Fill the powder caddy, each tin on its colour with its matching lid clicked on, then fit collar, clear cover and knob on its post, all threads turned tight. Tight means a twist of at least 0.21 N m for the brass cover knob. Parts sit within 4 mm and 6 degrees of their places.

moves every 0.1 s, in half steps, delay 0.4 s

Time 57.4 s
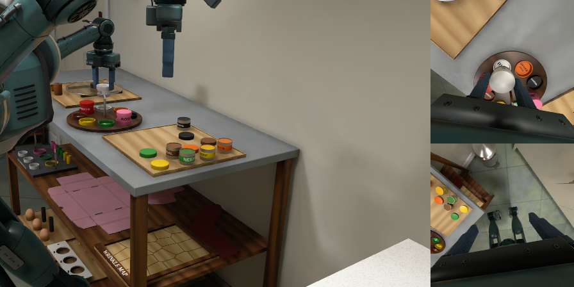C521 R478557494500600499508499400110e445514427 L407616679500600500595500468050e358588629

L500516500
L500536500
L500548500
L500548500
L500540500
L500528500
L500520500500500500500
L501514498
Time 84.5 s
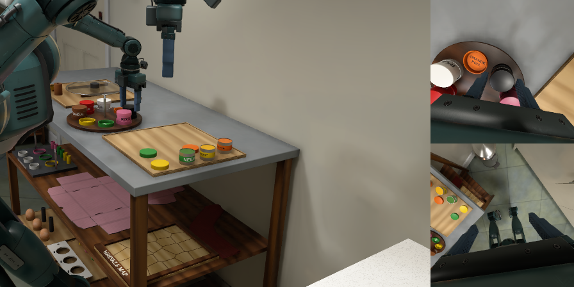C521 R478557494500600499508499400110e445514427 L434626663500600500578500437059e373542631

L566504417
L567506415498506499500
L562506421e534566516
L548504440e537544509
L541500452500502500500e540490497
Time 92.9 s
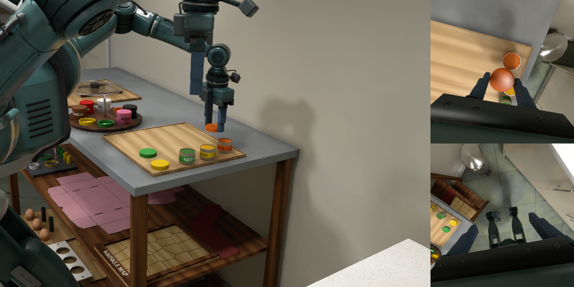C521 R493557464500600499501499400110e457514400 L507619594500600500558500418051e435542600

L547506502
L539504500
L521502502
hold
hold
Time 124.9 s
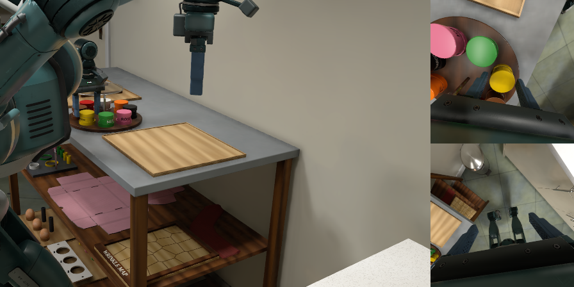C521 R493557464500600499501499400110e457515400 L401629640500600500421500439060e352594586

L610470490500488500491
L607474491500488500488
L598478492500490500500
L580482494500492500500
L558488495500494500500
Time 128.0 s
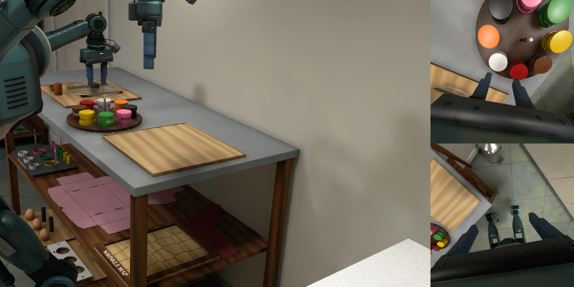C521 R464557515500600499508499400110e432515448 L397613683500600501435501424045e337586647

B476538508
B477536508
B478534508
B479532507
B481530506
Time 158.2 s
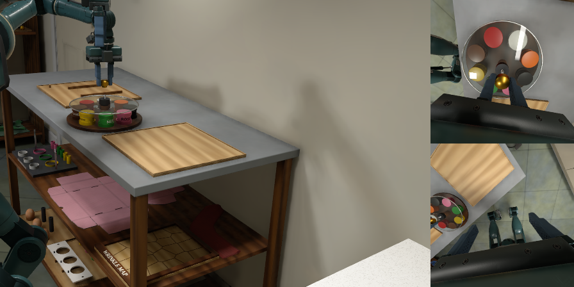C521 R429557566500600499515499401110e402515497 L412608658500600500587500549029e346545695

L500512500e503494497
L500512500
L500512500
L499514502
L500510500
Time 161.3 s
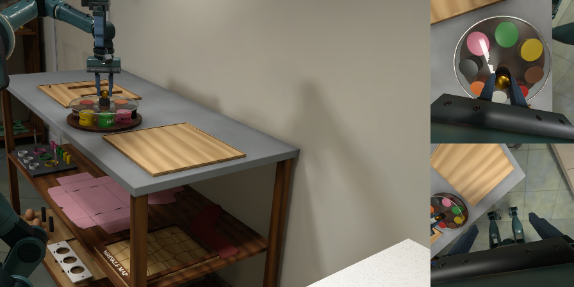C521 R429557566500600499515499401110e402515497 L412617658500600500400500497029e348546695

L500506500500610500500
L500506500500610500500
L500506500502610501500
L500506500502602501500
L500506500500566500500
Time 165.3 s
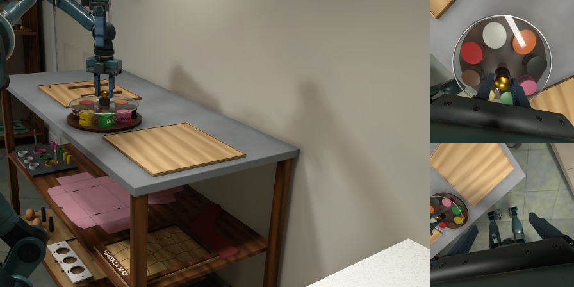C521 R429557566500600499515499401110e402515497 L412618658500600500600500500037e351529687

L500500500500546500500
L500500500500586500500
L500500500500608500500
L500500500500612500500
L500500500500612500500
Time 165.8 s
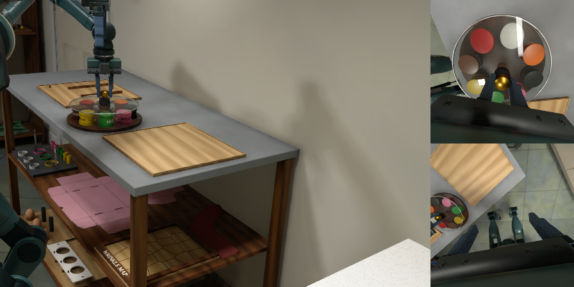C521 R429557566500600499515499401110e402515497 L412618658500600500597500523029e351528686

L500500500500612500500
L500500500500612500500
L500502500500610500500
L500500500500612500500
L500500500500612500500
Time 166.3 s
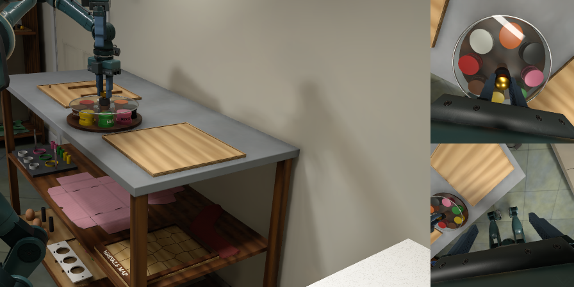C521 R429557566500600499515499401110e402515497 L412618658500600500572500431029e350534690

L500500500500612500500
L500500500500612500500e499518508
L500500500500612500500
L500500500500612500500
L500500500500612500500
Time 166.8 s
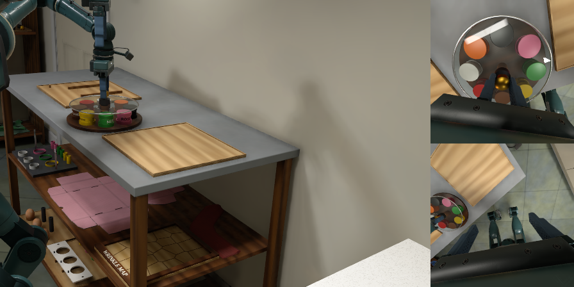C521 R429557566500600499515499401110e402515497 L412618658500600500490500401029e349537691

L500502500500612500500
L500502500500612500500e500514504
L500502500500612500500
L500502500500610500500
L500502500502610501500
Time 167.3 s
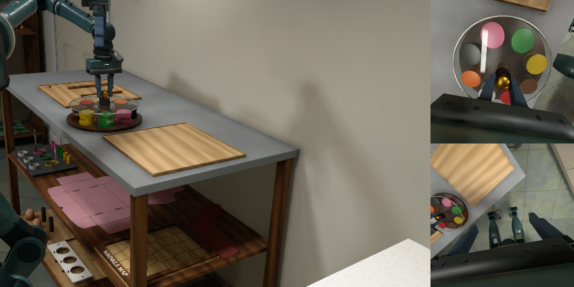C521 R429557566500600499515499401110e402514497 L412618658500600500410500456029e349541693

L500502500502612501500
L500500500500612500500e499512504
L500500500499612502500
L500500500501612503500
L500500500500612500500
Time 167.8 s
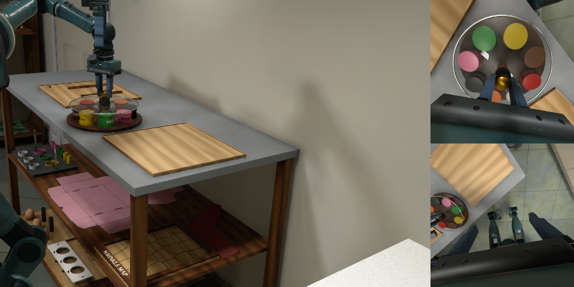C521 R429557566500600499515499401110e402514497 L412618658500600500420500560029e348543694

L500500500500604500500
L500500500500566500500
L500500500500526500500
hold
hold
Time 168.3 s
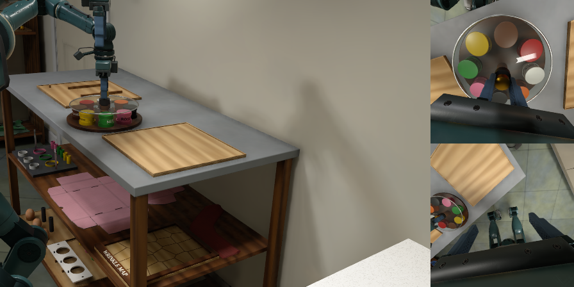C521 R429557566500600499515499401110e402515497 L412618658500600500508500600029e348545694

L500500500500500500510
L500500500500492500508e499506502
L500500500500454500500e499504502
L500502500500414500500
L500500500500394500500
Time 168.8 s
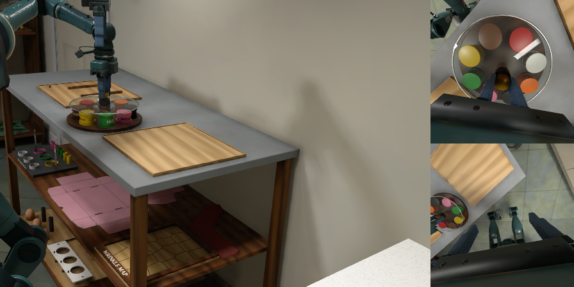C521 R429557566500600499515499401110e402514497 L412618658500600500528500596029e348545694

L500500500500390500500
L500500500502390501500
L500500500502390501500e501496498
L500500500500390500500
L500500500500390500500
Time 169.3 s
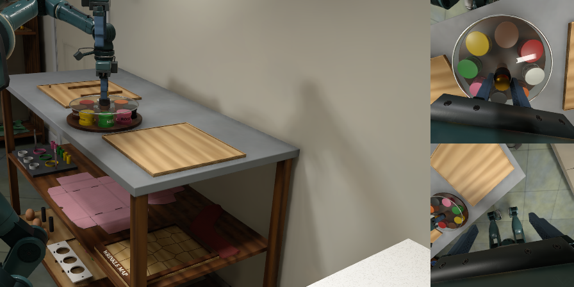C521 R429557566500600499515499401110e402514497 L412618658500600500478500597037e348545694

L500498500500390500500
L500498500501390498500
L500500500500390500500
L500500500500390500500e503494497
L500500500500390500500
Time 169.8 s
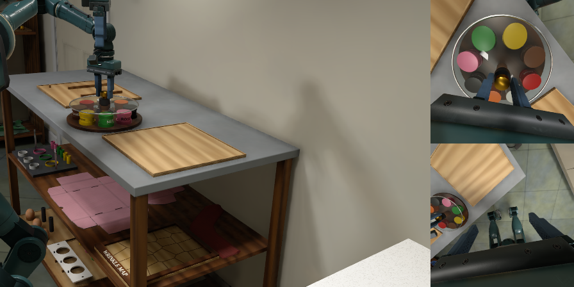C521 R429557566500600499515499401110e402515497 L412618658500600500406500534037e349543694

L500500500500390500500
L500500500500390500500
L500500500500390500500
L500500500500390500500e504494495
L500500500500390500500
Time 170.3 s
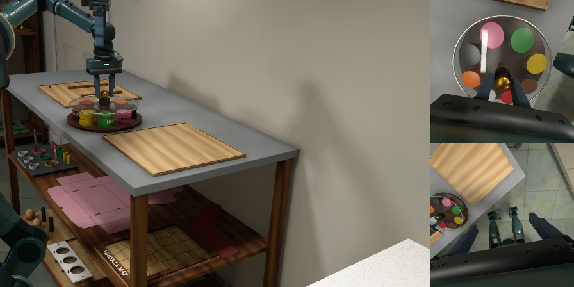C521 R429557566500600499515499401110e402514497 L412618658500600500426500432037e349540693

L500500500500390500500
L500498500500390500500
L500500500500390500500
L500500500500390500500
L500500500500390500500
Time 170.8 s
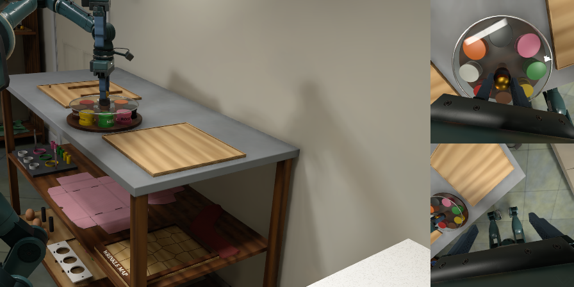C521 R429557566500600499515499401110e402515497 L412618658500600500517500401037e349537691

L500500500500390500500
L500500500500390500500
L500500500500396500500
L500500500500428500500
L500498500500464500481
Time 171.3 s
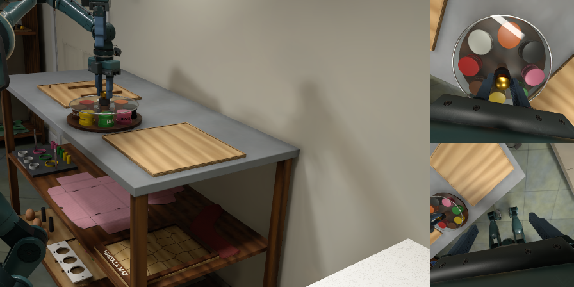C521 R429557566500600499515499401110e402515497 L412618658500600500587500452037e350533689

hold
L500500500500506500500
L500500500500546500500
L500500500500586500500
L500500500500608500500
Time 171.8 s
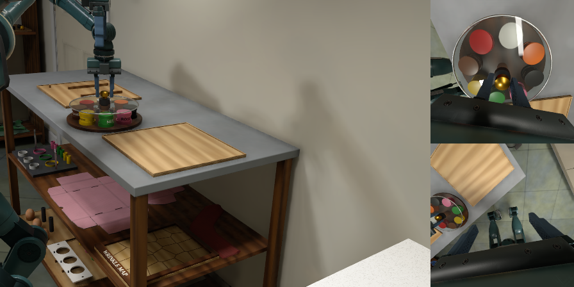C521 R429557566500600499515499401110e402514497 L412618658500600500597500523031e351528686

L500500500500612500500
L500500500500612500500
L500500500500610500500
L500500500500612500500
L500500500500612500500
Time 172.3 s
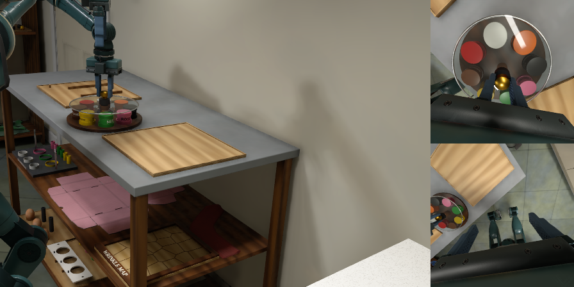C521 R429557566500600499515499401110e402515497 L412618658500600500596500473029e350531688

L500500500500612500500e496522511
L500502500500610500500
L500500500500610500500
L500500500500612500500
L500500500500612500500
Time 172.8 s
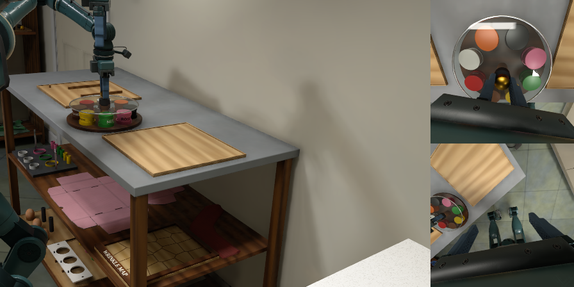C521 R429557566500600499515499401110e402515497 L412618658500600500528500404029e349536691

L500500500500610500500
L500500500499610502500
L500500500499612502500
L500500500500612500500e500514504
L500502500500612500500
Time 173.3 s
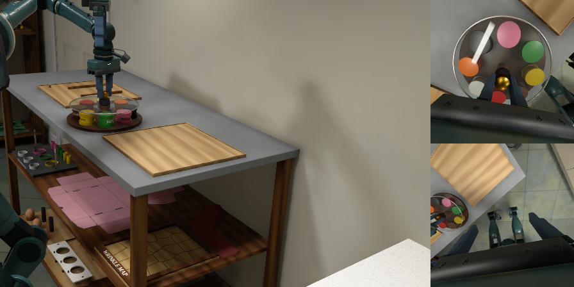C521 R429557566500600499515499401110e402515497 L412618658500600500434500424029e349540693

L500502500500612500500
L500502500500612500500
L500500500500610500500e501512503
L500500500500610500500
L500500500500612500500
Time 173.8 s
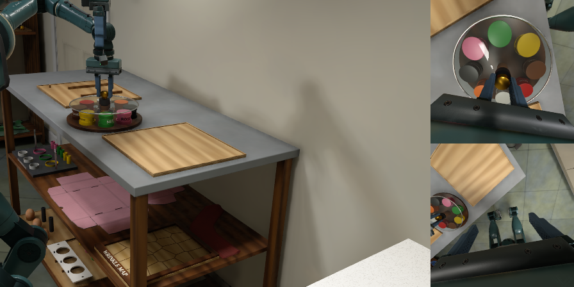C521 R429557566500600499515499401110e402514497 L412618658500600500403500525029e348543694

L500500500500612500500
L500500500502612501500
L500500500502604501500e501510503
L500500500500566500500
L500500500500526500500
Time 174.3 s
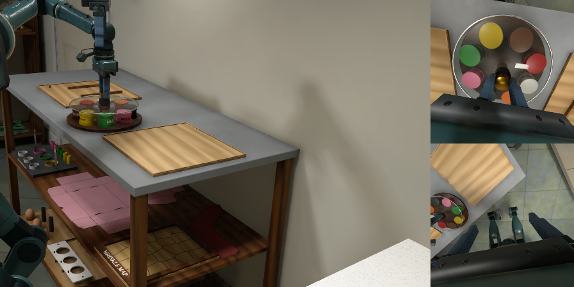C521 R429557566500600499515499401110e402514497 L412618658500600500469500595029e348545694

hold
hold
L500500500500498500510
L500500500500492500508
L500500500500454500500
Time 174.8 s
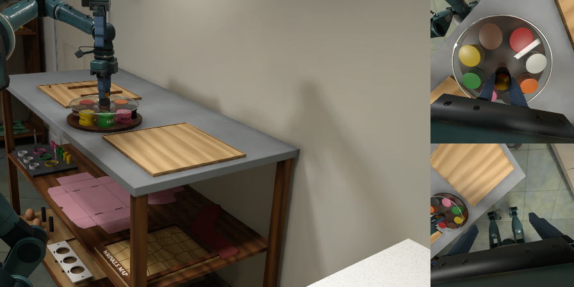C521 R429557566500600499515499401110e402515497 L412618658500600500528500596029e348546695

L500500500500416500500
L500500500500396500500
L500500500500390500500
L500500500502390501500
L500500500500390500500e503496497
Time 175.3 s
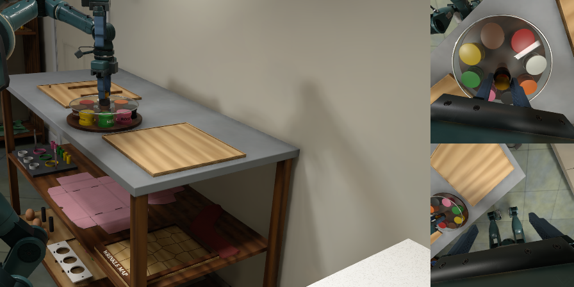C521 R429557566500600499515499401110e402515497 L412618658500600500515500599037e348546695

L500500500500390500500
L500500500500390500500
L500500500500390500500
L500500500500390500500e501496498
L500500500500390500500
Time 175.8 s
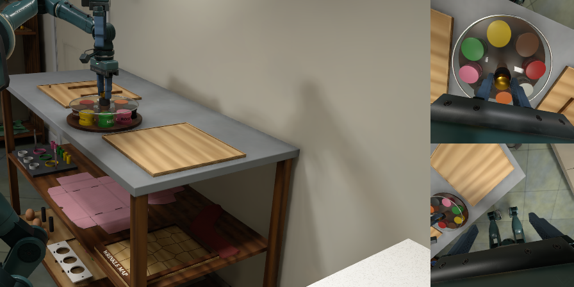C521 R429557566500600499515499401110e402515497 L412618658500600500427500568037e348543694

L500500500500390500500
L500500500500390500500
L500500500500390500500
L500500500500390500500e501492496
L500500500500390500500
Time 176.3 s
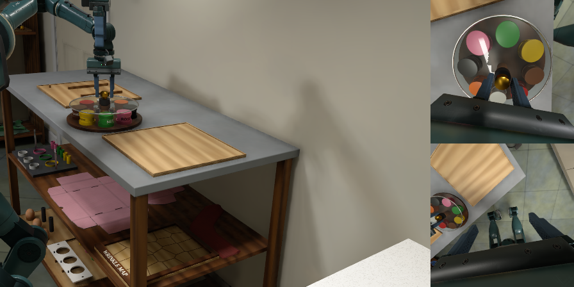C521 R429557566500600499515499401110e402515497 L412618658500600500406500466037e349541693

L500500500500390500500
L500498500500390500500
L500498500500390500500
L500500500500390500500
L500500500500390500500e502488494
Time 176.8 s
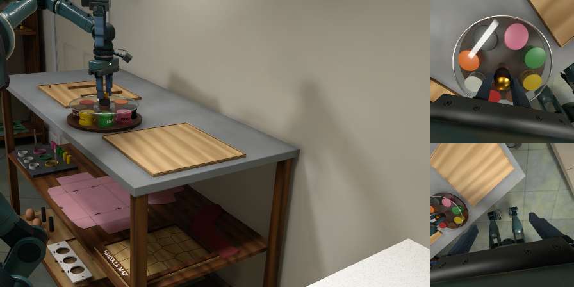C521 R429557566500600499515499401110e402515497 L412618658500600500468500405037e349539692

L500500500500390500500
L500500500500390500500
L500500500500390500500
L500500500500390500500
L500500500500396500500
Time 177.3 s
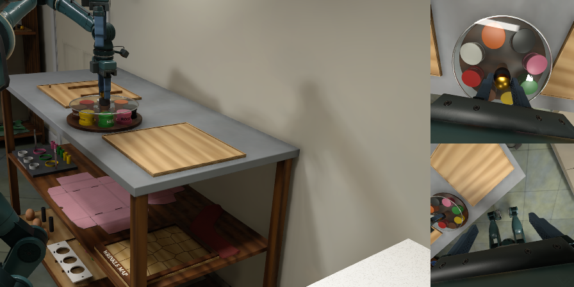C521 R429557566500600499515499401110e402514497 L412618658500600500562500422037e350535690

L500500500500428500500
L500498500500464500481
hold
L500500500500506500500
L500500500500546500500
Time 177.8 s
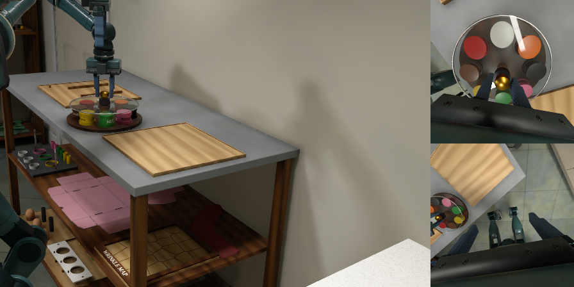C521 R429557566500600499515499401110e402514497 L412618658500600500600500508037e351530687

L500500500500588500500
L500500500500608500500
L500500500500610500500
L500500500500610500500
L500500500500612500500
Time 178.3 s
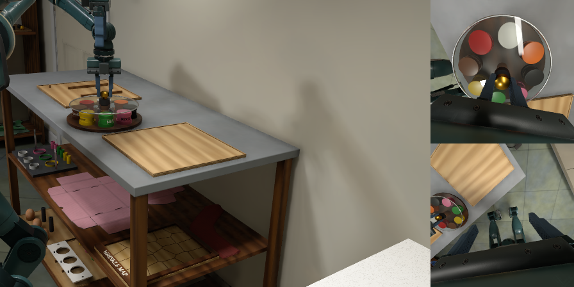C521 R429557566500600499515499401110e402514497 L412618658500600500599500511029e351530687

L500500500500612500500
L500500500500610500500e496522511
L500500500500610500500
L500500500500612500500
L500500500500612500500
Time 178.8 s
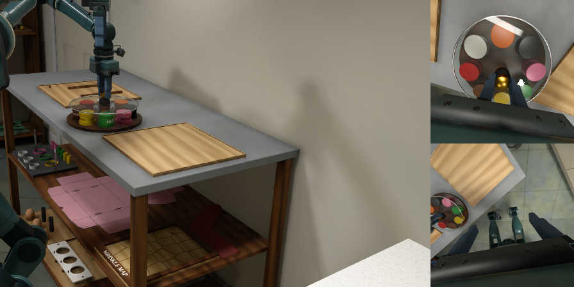C521 R429557566500600499515499401110e402514497 L412618658500600500556500417029e350535690

L500500500500610500500
L500500500500612500500
L500500500500612500500
L500500500499612502500e500514506
L500500500499610502500
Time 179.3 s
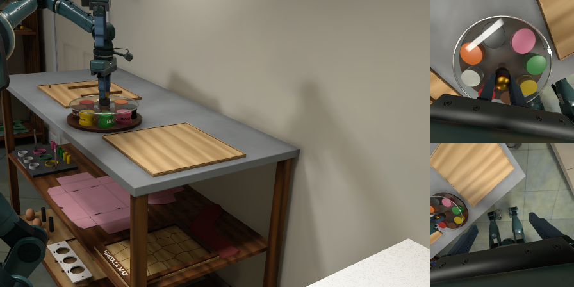C521 R429557566500600499515499401110e402514497 L412618658500600500470500405029e349539692

L500500500500610500500
L500502500500610500500
L500502500500612500500
L500502500500612500500
L500500500500612500500e501514503
